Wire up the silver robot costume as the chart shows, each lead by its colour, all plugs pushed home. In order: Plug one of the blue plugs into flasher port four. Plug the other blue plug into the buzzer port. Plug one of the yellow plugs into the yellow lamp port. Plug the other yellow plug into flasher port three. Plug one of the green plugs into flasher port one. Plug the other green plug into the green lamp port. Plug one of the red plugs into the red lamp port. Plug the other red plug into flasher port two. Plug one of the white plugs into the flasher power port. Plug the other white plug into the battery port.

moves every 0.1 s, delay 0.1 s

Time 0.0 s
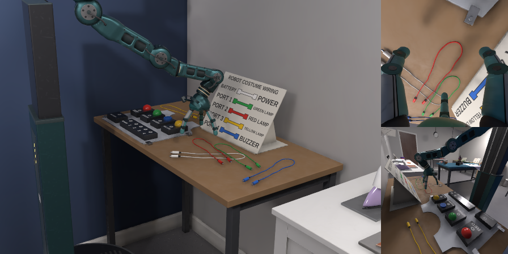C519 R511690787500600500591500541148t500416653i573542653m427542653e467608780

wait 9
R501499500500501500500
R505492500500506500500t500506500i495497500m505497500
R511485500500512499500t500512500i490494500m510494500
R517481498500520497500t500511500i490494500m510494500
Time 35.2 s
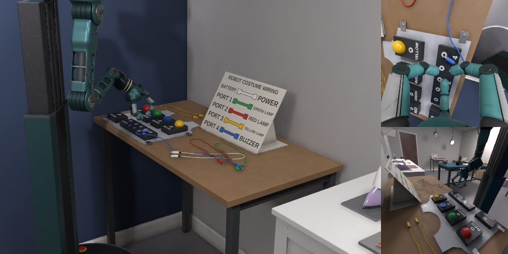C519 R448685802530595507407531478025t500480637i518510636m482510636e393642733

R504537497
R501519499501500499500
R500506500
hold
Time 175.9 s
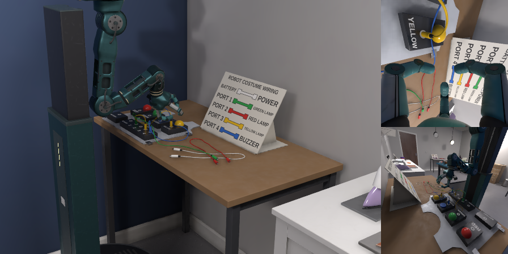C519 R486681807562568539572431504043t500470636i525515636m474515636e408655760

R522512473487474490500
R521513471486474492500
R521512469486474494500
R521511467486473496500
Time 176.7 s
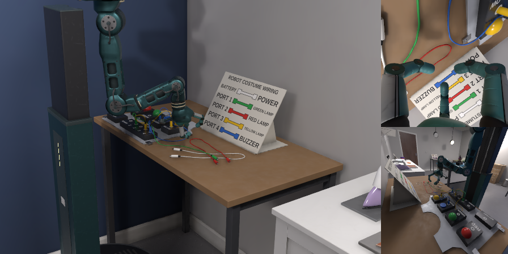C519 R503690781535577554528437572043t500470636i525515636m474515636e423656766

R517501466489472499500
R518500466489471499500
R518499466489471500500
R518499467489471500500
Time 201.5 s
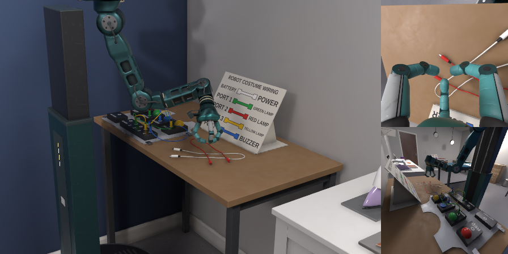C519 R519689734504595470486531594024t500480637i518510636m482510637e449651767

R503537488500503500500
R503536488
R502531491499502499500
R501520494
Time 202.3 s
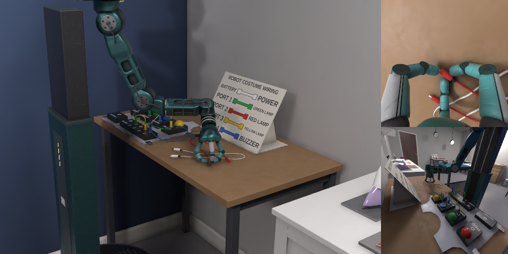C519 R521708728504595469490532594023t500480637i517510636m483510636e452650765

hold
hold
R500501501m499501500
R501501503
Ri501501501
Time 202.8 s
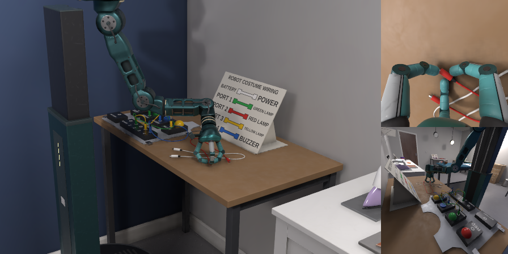C519 R521708728504595469490531594023t500480637i517510636m483510636e452650765

Rm499501501
hold
hold
Ri501501502
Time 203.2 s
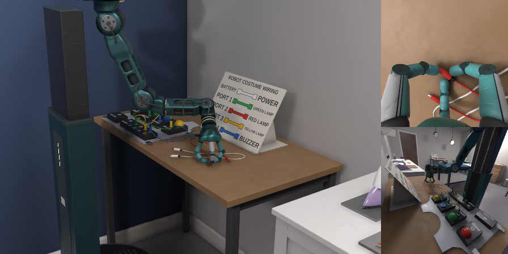C519 R521708729504595469490532594024t500480637i517510636m482510636e452650765

hold
Rt500502500i500500502m500500501
Rt500505500i496498501m504498501
Rt500505500i496498500m504498500
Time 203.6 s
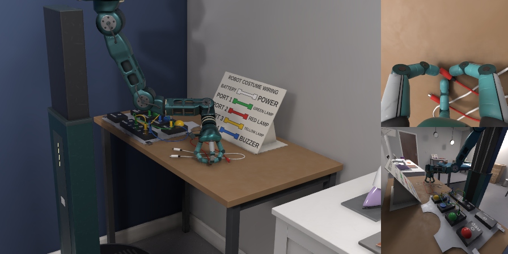C519 R521708729504595469490531594023t500481637i517510637m482510637e452650765

Rt500502500i495497500m505497500
Rt500498500i499500499m505497499
hold
Rm505497500
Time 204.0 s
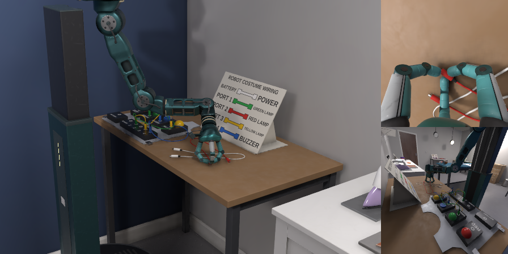C519 R521708729504595469490532594015t500483636i513508637m488507637e452650765

Rt500501500i497498499m502499499
Rt500504499i494497498m503498497
Ri494497497
hold
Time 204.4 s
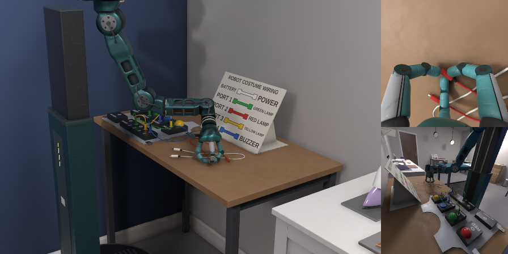C519 R521708729504595469490532594013t500483635i513507636m489506637e452650765

Rt500502499m504498497
hold
R500500501501500500500
R500492505503502498500i495497496m505497496
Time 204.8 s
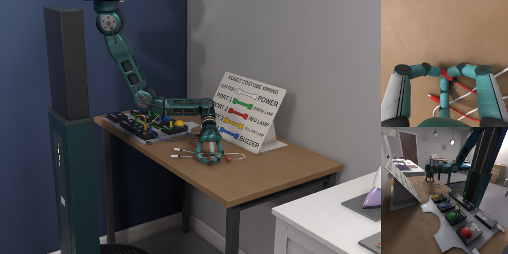C519 R521708729504595469490531594013t500484635i513507636m489507636e452650765

R500480510505505494500
R499467521510509489500
R497459531515513484500
R495461539518515482500
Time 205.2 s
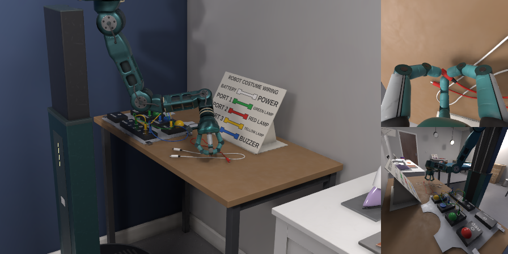C519 R521698735513597479502521598012t500484635i513507636m489506636e449651766

R494469542519515481500i494498496
R494478545520515482500
R493484547521514483500i494498496
R492488549522514484500i494498496
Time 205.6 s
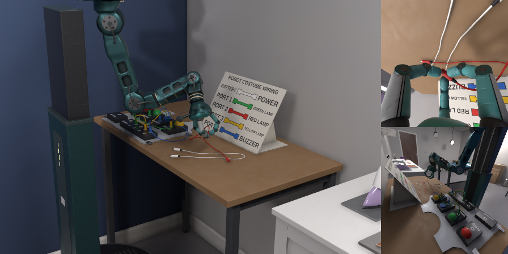C519 R519686754537593499525491596012t500484635i513507636m489506636e442653767

R491490552523514484500i494498496
R489491554524514486500i494498496
R487491554525514488500i494498496
R486491554526514491500i494498496
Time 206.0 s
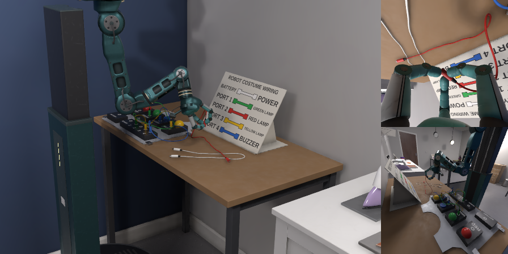C519 R516681776558579518538454581012t500484635i513507636m489506636e432655768

R484491554527515493500i494498496
R483490553526516496500i494498496
R481490553526517499500i494498496
R479489553525518502500i494498496
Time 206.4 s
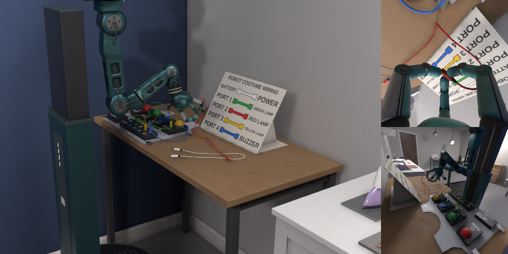C519 R509676799570565529547426548012t500484635i513507636m489506636e423656767

R478488554524519504500i494498497m505498497
R476489556522520507500i493498497m505498497
R474490558521520510500i493499497m505498497
R470492558518519513500i493499496m505498496
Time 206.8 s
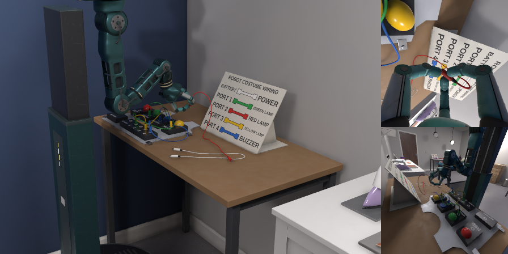C519 R500671821575560528561421507012t500484635i512507636m489507636e423656768

R468494557515518514500i494499496m505498496
R465497557512518516500i493499496
R464499556510519517500i493499496m505498497
R462502554507519517500i493499496m505498497
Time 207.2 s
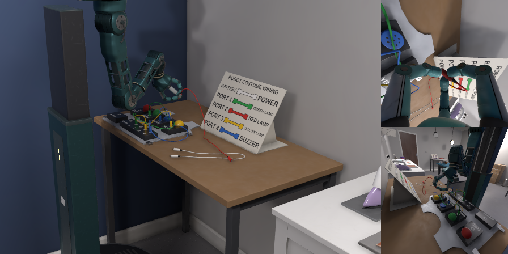C519 R486670845569570521573436474012t500484635i512507636m489507636e429654779

R461505552505519518500i493499496
R458508549503519519500i493499496m505498496
R456512546501520520500t500501500i493499496m505498496
R454518539500521520500i493499496
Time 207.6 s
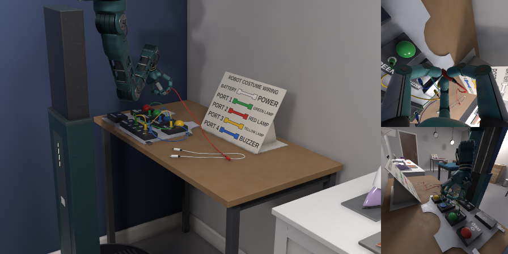C519 R468672865553584507575457450012t500484635i512507636m489507636e432650796

R453524530499522521500i493499496m505498497
R454530517499521521500i493499496m505498497
R458535505499520519500i493499496m505498497
R468534496498516516500i493499496m505498497
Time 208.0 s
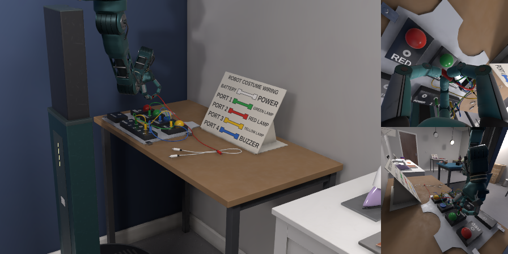C519 R448684875527596493566476428012t500484635i512507636m489507636e430645806

R479528492499512512500i493499496m505498496
R488520493499508508500i493499496m505498496
R493513495499505505500i493499496m505498497
R496507497500503503500i493499496m505498497
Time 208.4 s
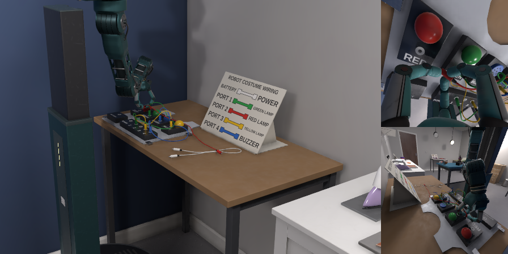C519 R440694873510599487556483419012t500484635i512507636m489507636e429647803

Ri493499496m505498497
Ri494499496m505498496
R500500500i494499496m505498496
Ri494499496m505498496
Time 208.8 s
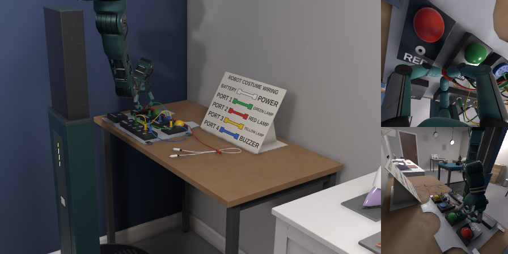C519 R439696872508599487555485418012t500484635i512507636m489507636e429647802

Ri494499496m505498497
Ri493499496m507497496
R499504500t500504498i490497494m510496494
R499509500t500505497i488497492m511495492
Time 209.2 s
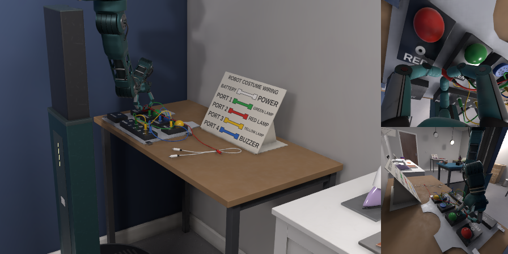C519 R439696872508599487555485418012t500484635i512507636m489506636e429648802

R498511502i488497492m511495492
R497511504500499499500i488497492m511495492
R495507506i488497492m511495492
R494503507501500500500i488497492m511495492
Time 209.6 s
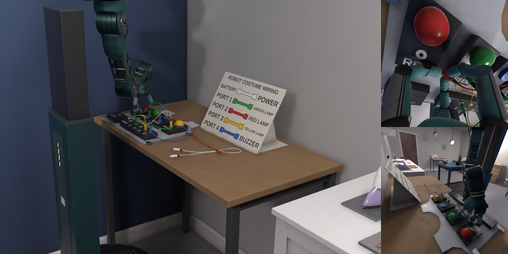C519 R438700873509599487555484418012t500484635i512507636m489506636e428647802

R495498508502500502500i488497492m511495492
R494496509504500503500i488497492m510495493
R494495511507500504500i488497492m509496494
R493496510508500505500t500501499i490494493m509495492
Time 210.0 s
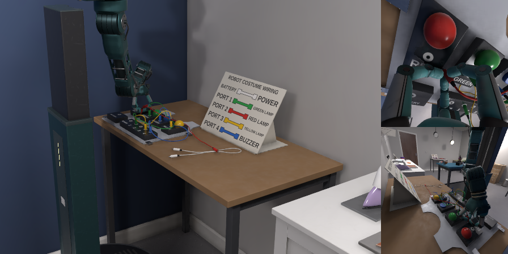C519 R436700876507599490556488418009t500489633i512507636m489506636e428647803

R496494506507500505500
R500501499499500499500t500501499
Ri491495494m509495493
R500502500m509495494
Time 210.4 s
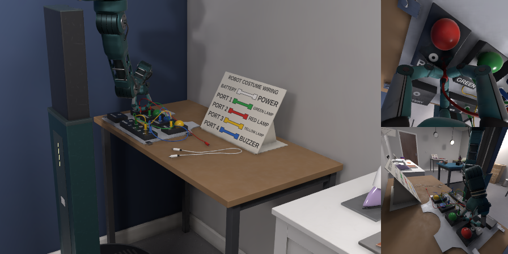C519 R435699877505600494556492417008t500488633i511507635m489506635e428647802

Rt500502499
hold
R500500501
R498500503502500502500
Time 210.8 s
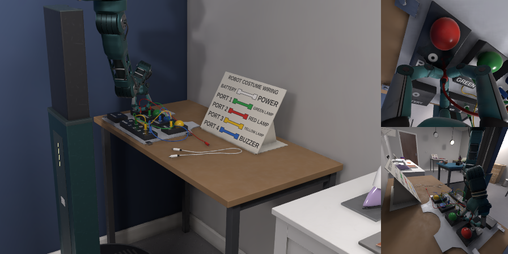C519 R435699877505600494556492417008t500488633i511507635m489506635e428647802

R497498505504500504500
R498495505504500504500
R498492504504500503500
R498487505t500503497m508494494
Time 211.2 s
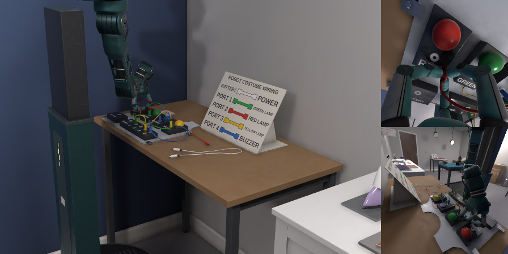C519 R435698878501600498556498417009t500487634i512507635m489506636e429648801

R498484507502502501500i491494494
R499486512501510500500i492495495m507495495
R500492517500518500500m507495495
R500497517500519500500m507495495
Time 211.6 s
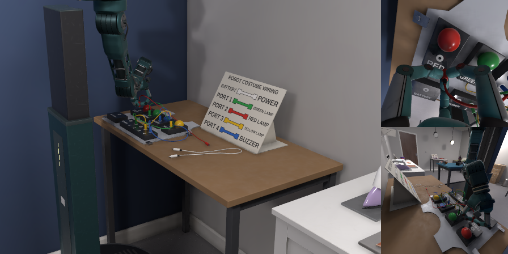C519 R434692882500600500548500412007t500488632i511506635m490506635e429647802

R499501514500515500500i493495494m507495495
R499503509500509500500i493495494m507495495
R500503506500505500500i493494494m507495495
Ri493494494m507495495
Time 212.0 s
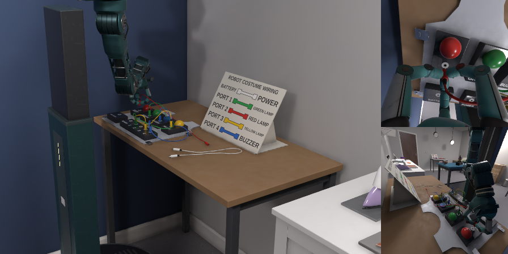C519 R434693887499600500530500405007t500488632i511506635m490506636e428645806

R500501501i493494494m506495495
R500501500500501500500i493494494m506494495
Ri493494494m506494495
Ri493494494m506494495
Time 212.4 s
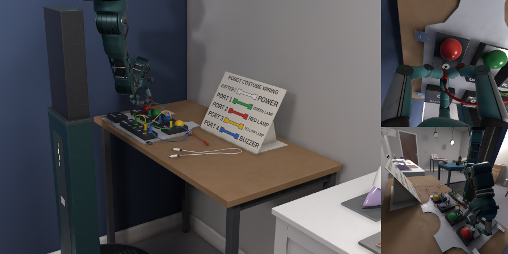C519 R434693888499600500528500404007t500488632i511506635m490506636e428645807

Ri493494494m506494495
Ri493494494m506494495
Ri493494494m506494495
Ri493494494m506494495
Ri493494494m506494495
Ri493494494m506494495
R500502499i493493494m506494495
R500504498499500500500i493493494m506494495
R500506497498500500500i493493494m506494495
